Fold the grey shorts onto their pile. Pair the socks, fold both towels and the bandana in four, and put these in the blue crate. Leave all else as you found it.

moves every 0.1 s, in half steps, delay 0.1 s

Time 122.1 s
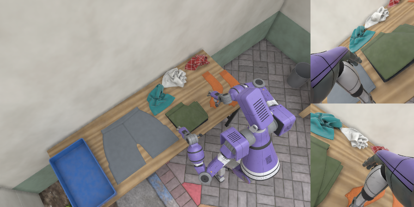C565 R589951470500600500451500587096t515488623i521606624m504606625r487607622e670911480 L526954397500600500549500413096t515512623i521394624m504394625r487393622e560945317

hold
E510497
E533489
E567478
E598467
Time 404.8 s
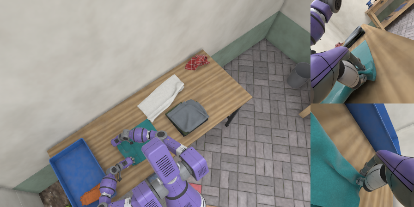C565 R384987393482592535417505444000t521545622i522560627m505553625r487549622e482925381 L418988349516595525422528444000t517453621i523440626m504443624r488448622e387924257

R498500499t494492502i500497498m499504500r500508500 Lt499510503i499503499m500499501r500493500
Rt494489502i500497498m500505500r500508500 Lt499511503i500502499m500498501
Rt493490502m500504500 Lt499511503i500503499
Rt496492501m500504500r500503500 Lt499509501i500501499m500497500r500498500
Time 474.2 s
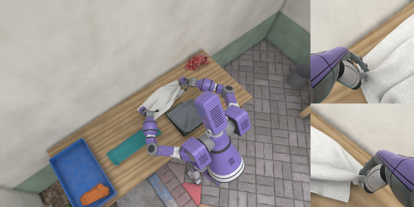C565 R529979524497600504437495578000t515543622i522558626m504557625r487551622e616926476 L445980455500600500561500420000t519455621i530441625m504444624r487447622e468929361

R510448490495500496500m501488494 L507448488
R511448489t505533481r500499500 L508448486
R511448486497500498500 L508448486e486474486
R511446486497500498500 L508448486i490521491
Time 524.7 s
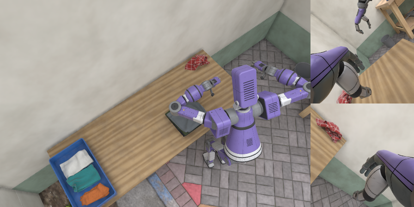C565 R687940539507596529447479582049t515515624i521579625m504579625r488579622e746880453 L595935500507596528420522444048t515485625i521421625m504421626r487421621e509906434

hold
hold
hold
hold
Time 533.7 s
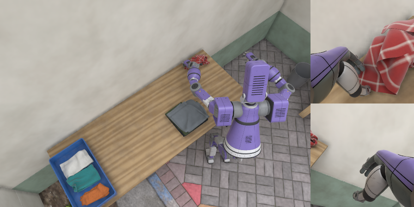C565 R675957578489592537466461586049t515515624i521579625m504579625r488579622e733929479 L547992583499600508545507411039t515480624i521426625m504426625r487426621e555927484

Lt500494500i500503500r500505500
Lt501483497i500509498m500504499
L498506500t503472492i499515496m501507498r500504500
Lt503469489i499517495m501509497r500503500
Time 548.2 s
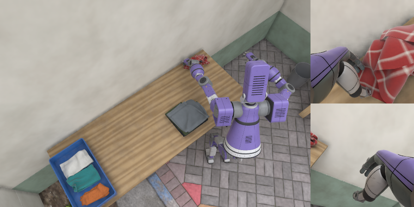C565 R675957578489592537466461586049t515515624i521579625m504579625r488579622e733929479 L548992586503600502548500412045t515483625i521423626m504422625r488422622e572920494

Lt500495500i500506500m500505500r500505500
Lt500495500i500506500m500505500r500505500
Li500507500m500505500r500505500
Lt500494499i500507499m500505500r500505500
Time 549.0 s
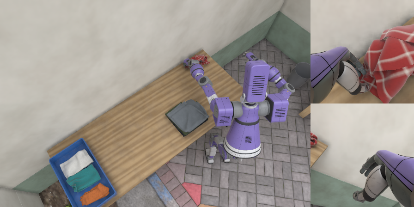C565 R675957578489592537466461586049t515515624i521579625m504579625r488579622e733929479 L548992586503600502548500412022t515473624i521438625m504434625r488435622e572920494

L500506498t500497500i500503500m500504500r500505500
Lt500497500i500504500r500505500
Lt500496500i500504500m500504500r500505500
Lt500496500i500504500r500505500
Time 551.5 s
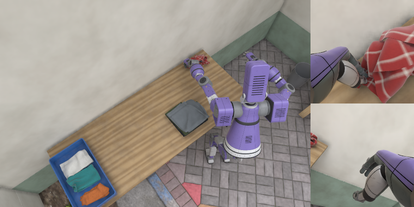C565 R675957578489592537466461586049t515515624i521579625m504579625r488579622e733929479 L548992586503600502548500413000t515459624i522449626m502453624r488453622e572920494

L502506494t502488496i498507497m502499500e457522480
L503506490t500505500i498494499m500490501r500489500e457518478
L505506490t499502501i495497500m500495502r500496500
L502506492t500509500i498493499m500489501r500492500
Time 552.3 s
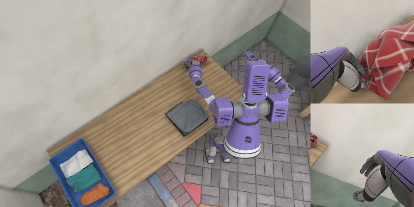C565 R675957578489592537466461586049t515515624i521579625m504579625r488579622e733929479 L549992584503600502548500413011t515466624i520439625m504440625r487441622e561924489

L502506492
Lt500493500i501505500m500505500r500506500
Lt500493500i500506500m500505500r500505500
Lt500493500i500506500m500505500r500506500
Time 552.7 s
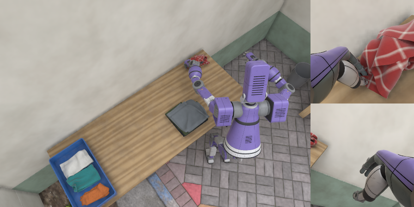C565 R675957578489592537466461586049t515515624i521579625m504579625r488579622e733929479 L550992583503600501548500412001t515461625i521444626m504445625r487448622e559924488

Lt501493499i500506499m500505500
Lt501498499i500507499m500506500
Lt500497498m500502499
Lt502476492i498512495m500505497
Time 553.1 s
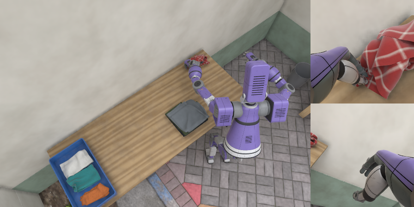C565 R675957578489592537466461586049t515515624i521579625m504579625r488579622e733929479 L549992583503600502548500412000t515460626i522447626m504450626r487453622e559924488

Lt504461483i497519491m501508495
L500508498t506452475i497525487m501511493
hold
hold
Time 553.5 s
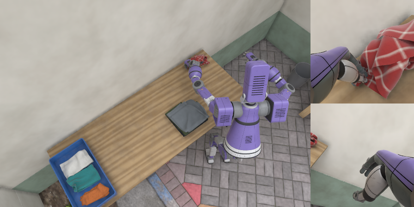C565 R675957578489592537466461586049t515515624i521579625m504579625r488579622e733929479 L550992583503600502548500412000t515455625i523446627m503449625r487453622e559924488

L496498498
L498486498m503511494
L500472496502500500500
L503464490504502498500
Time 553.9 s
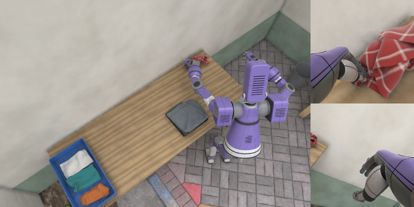C565 R675957578489592537466461586049t515515624i521579625m504579625r488579622e733929479 L549990583503600501548500412000t514454625i522445627m501449625r487453622e558924487

L499464482504508498500
L499464476508512498500
L500464470510516499500
L500466464510518499500
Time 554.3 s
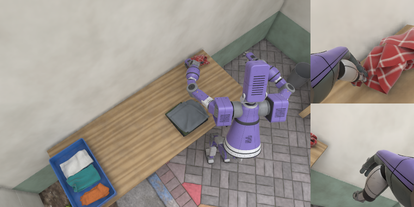C565 R675957578489592537466461586049t515515624i521579625m504579625r488579622e733929479 L550982579504600506543504410000t514454625i522445627m501449625r487453622e547924481

L500472462508516498500
L500478462508514498500
L500486468506510498500
L499492476504508500500
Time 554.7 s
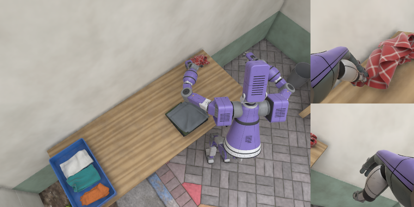C565 R675957578489592537466461586049t515515624i521579625m504579625r488579622e733929479 L550976571505599513532510406000t514454625i522445627m501449625r487453622e535923470

L501496486
hold
hold
hold
hold
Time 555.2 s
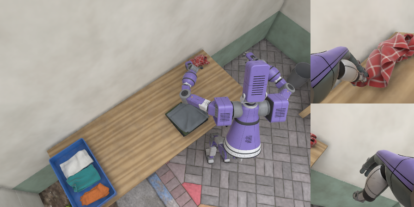C565 R675957578489592537466461586049t515515624i521579625m504579625r488579622e733929479 L550975568505599514530512405000t514454625i522445627m501449625r487453622e532923467

L504484498502502500500
L510466497506504500500
L516450493510506501500e481480487
L521436491512510503500
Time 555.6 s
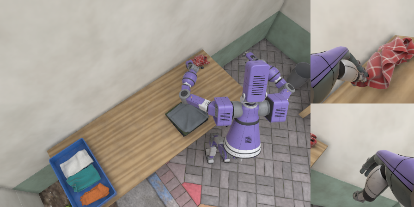C565 R675957578489592537466461586049t515515624i521579625m504579625r488579622e733929479 L551970568506598517528514405000t514454625i522445627m501449625r487453622e531922466

L525424489512512503500
L527422490514510503500
L529418492514510503500
L527418492514512503500
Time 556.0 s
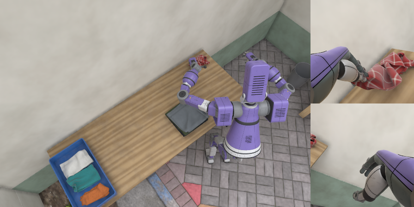C565 R675957578489592537466461586049t515515624i521579625m504579625r488579622e733929479 L556954566505596526520525405000t514454625i522445627m501449625r487453622e526917463

L528418494514512503500
L526420493514510503500
L528418494514508503500e494474502
L528418496514506503500e496474504
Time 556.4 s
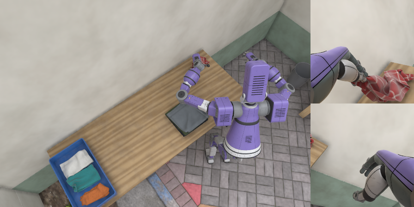C565 R675957578489592537466461586049t515515624i521579625m504579625r488579622e733929479 L562936565505593536512535407000t514454625i522445627m501449625r487453622e524913461

L528418498514506503500
L530420498512508503500
L528422498512508503500
L530418500514506503500
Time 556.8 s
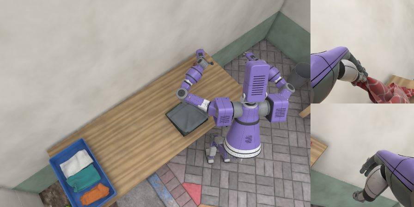C565 R675958578489592537466461586049t515515624i521579625m504579625r488579622e733929479 L569918565505589544507544410000t514454625i522445627m501449625r487453622e524908463

L530418500514506503500
L530420500514506503500e507474518
L528418498514506503500
L528418496514508503500
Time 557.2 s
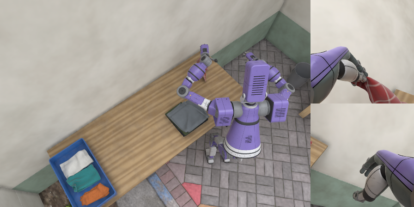C565 R675958578489592537466461586049t515515624i521579625m504579625r488579622e733929479 L575901565505584553502553415000t514454625i522445627m501449625r487453622e525904467

L528420496514506503500
L528418496514506503500
L528418494514504503500
L527422492512502501500
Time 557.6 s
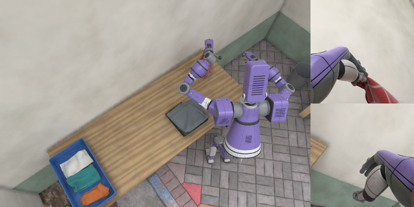C565 R675957578489592537466461586049t515515624i521579625m504579625r488579622e733929479 L581883564506579561497561421000t514454625i522445627m501449625r487453622e528899471

L529420492512502499500e515466519
L529422492512502499500
L529420490514502501500
L529422490514502501500
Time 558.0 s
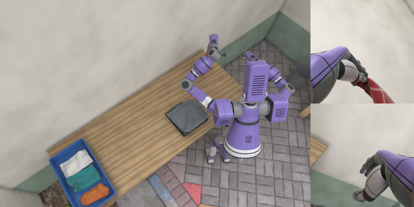C565 R675957578489592537466461586049t515515624i521579625m504579625r488579622e733929479 L587865562507573568496568427000t514454625i522445627m501449625r487453622e532892476

L529420488514500499500
L529420488514500499500
L531420486514502501500
L529424488512502501500e527458516
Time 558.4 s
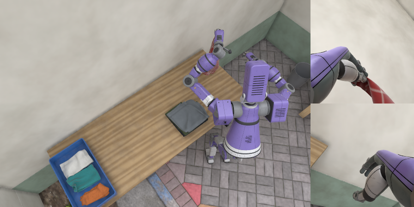C565 R675957578489592537466461586049t515515624i521579625m504579625r488579622e733929479 L594847560508565575495576435000t514454625i522445627m501449625r487453622e538885481

L525432487512502501500e521462511
L521442489510500501500e520468507
L514458493508500498500
L512470495506500498500
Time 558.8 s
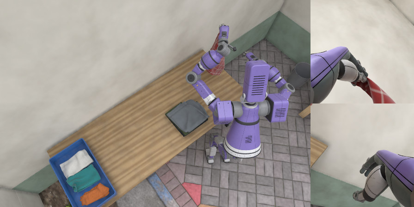C565 R675958578489592537466461586049t515515624i521579625m504579625r488579622e733928479 L599833557508560580495580441000t514454625i522445627m501449625r487453622e543877483

L506482496
hold
hold
hold
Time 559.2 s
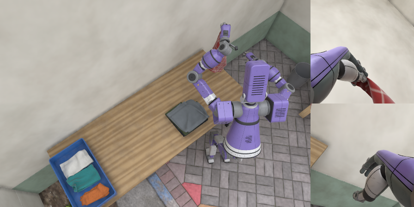C565 R675957578489592537466461586049t515515624i521579625m504579625r488579622e733929479 L600830557508558581495581442000t514454625i522445627m501449625r487453622e545875484

hold
hold
hold
B498503502
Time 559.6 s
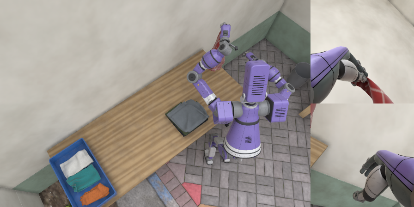C565 R675957578489592537466461586049t515515624i521579625m504579625r488579622e733929479 L600830557508558581495581442000t514454625i522445627m501449625r487453622e544875484

B493509506
B488515510
B484521514
B480525518
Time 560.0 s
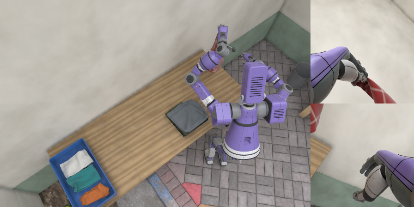C565 R667958575488592537464461585049t515515624i521579625m504579625r488579622e729929477 L593830553506558581496581442000t514454625i522445627m501449625r487453622e540875479

B476529520
B474532522
B473534524
B473534524
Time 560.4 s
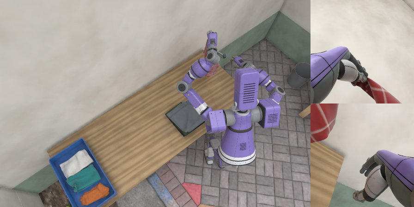C565 R644958565486592536458461582049t515515624i521579625m504579625r488579622e713929472 L571830538501558581500581442000t514454625i522445627m501449625r487453622e524875463

B473533524
B474532523
B476529520
B479527518
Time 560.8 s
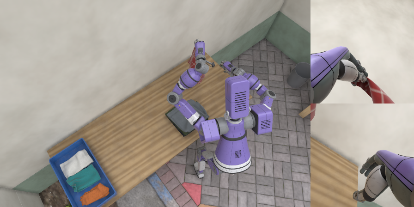C565 R619957552483592535453461579049t515515624i521579625m504579625r488579622e694929465 L548830520496558581504581442000t514454625i522445627m501450625r487453622e507875442

B483522515
B487516512
B492509507
B497504503
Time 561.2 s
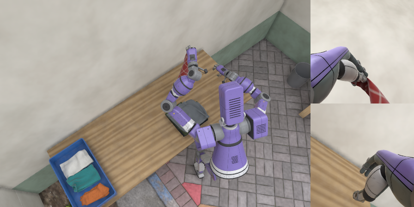C565 R605957544482592534449461577049t515515624i521579625m504579625r488579622e682929459 L535830509492558581507582443000t514454625i522445627m501450625r487453622e496875427

B499503502
B497507504
B495513507
L494498492500500500500 B492518509
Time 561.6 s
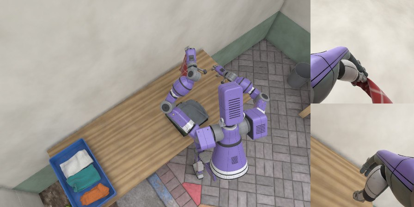C565 R602958543481592534449461577049t515515624i521579625m504579625r488579622e679929458 L533830508491558581507581442000t514454625i522445627m501450625r487453622e494875424

B490523512
B488528515
B487530516
B486532518
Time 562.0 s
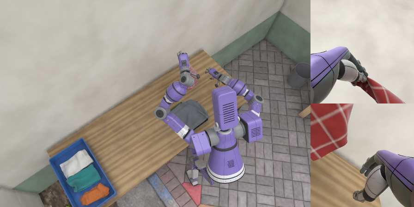C565 R586958535480592533446461575049t515515624i521579625m504579625r488579622e668929454 L518830497488558580509581442000t514454625i522445627m501450625r487453622e484875414

B485535519
B484536520
B484537520
B484536520
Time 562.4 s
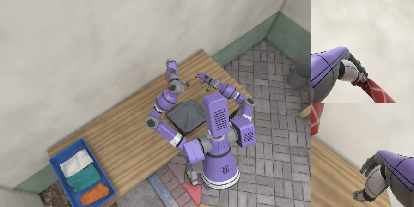C565 R563958524478592532442461571049t515515624i521579625m504579625r488579622e651929448 L498830482483558580513581443000t514454625i522445627m501450625r487453622e469875397

B485535519
B486533518
B487530517
B488526515
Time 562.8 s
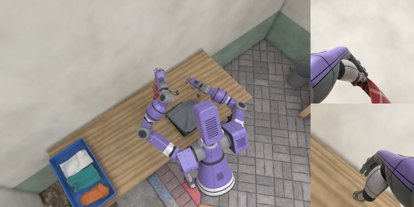C565 R542957511476592531438461568049t515515624i521579625m504579625r488579622e633929440 L479830465479558579516581444000t514454625i522445627m502450625r487453622e454875379

B490523513
B493518509
B495514507
B496508504
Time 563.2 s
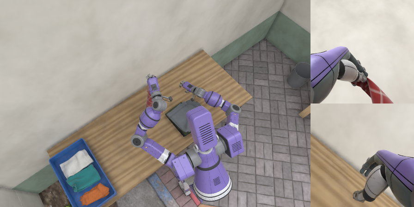C565 R529957503475592530435461566049t515515624i521579625m504579625r488579622e622929434 L468830454476558578518581445000t514454625i522445627m502450625r487453622e445875367

hold
B500503502
B500507504
B498513506
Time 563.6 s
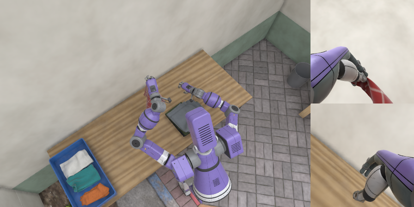C565 R527957501475592530435461565049t515515624i521579625m504579625r488579622e619929433 L466830453475558578518581445000t514454625i522445627m502450625r487453622e443875364

B497518509
B497523511
B497527513
B496529514
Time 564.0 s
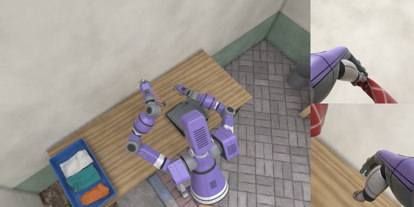C565 R514957495474592529433461563049t515515624i521579625m504579625r488579622e610929430 L455830445473558577520581445000t514454625i522445627m502450625r487453622e437875357

B495532516
B495534517
B495536517
B495537518
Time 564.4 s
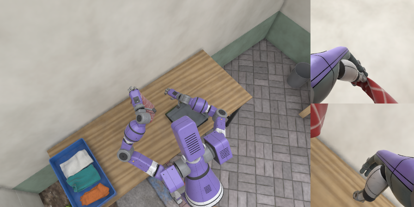C565 R495957485473592528430461560049t515515624i521579625m504579625r488579622e594929425 L438830432470558575522581446000t514454625i522445627m502450625r487453622e424875343

B495537518
B495535517
B495535517
B496532516
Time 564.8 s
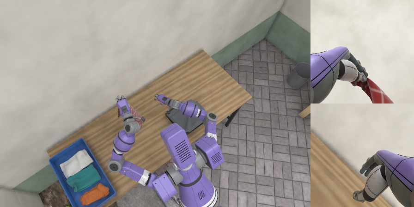C565 R473957472471592526427461556049t515515624i521579625m504579625r488579622e576929417 L419830416466558574525581448000t514454625i522445627m502450625r487453622e410875327

B496530515
B496527513
B497523512
B498519509
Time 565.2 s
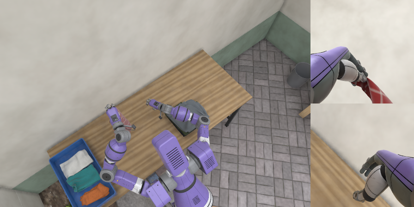C565 R456957461470592525424461553049t515515624i521579625m504579625r488579622e561929411 L405830402463558572528581449000t514454625i522445627m502450625r487453622e400875312

B498515507
B499509504
hold
hold
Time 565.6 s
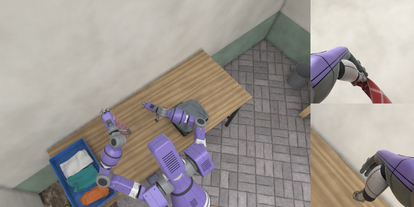C565 R449957456470592525423461551049t515515624i521579625m504579625r488579622e553929407 L399830396461558572529581449000t514454625i522445627m502450625r487453622e395875305

hold
hold
hold
hold
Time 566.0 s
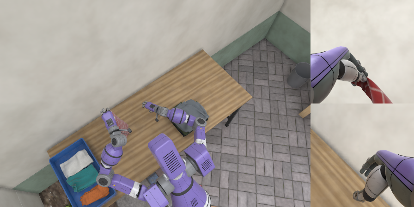C565 R450957456470592524423461551049t515515624i521579625m504579625r488579622e554929407 L399830397461558571528581449000t514454625i522445627m502450625r487453622e395875305

hold
hold
hold
hold
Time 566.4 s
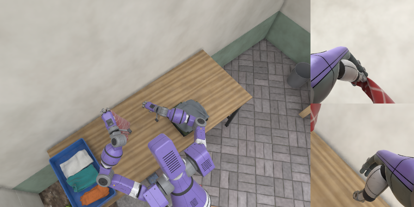C565 R450957456470592524423461551049t515515624i521579625m504579625r488579622e553929407 L399830397461558571528581449000t514454625i522445627m502450625r487453622e395875305

hold
hold
hold
hold
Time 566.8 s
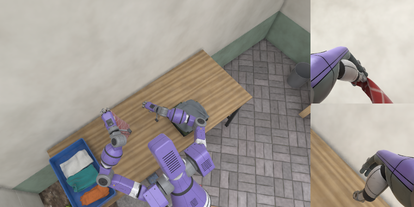C565 R450957456470592524423461551049t515515624i521579625m504579625r488579622e553929407 L399830397461558571528581449000t514454625i522445627m502450625r487453622e395875305

hold
hold
hold
hold
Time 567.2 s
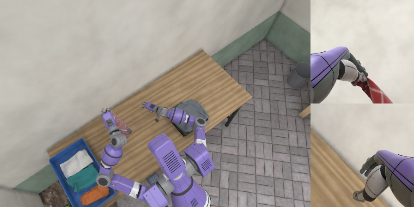C565 R450957456470592524423461551049t515515624i521579625m504579625r488579622e553929407 L399830397461558571528581449000t514454625i522445627m502450625r487453622e395875305

hold
hold
hold
hold
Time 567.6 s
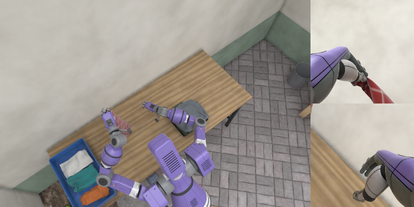C565 R450957456470592524423461551049t515515624i521579625m504579625r488579622e553929407 L399830397461558571528581449000t514454625i522445627m502450625r487453622e395875305

hold
hold
hold
hold
